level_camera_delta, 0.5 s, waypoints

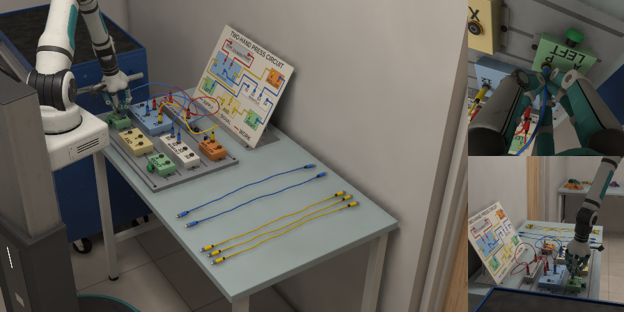R -406 1255 2212, 16 99 5, 5 -6 100, 0, tips 0 -8 146, 8 -2 145, 3 6 146, -6 7 147, -8 -2 147. Base. Camera 1346, 0 55 83, 100 0 0

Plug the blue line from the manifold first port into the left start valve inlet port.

R502498501499500499546t500531474i461512459m476467456r527464454l542513455 B500500500
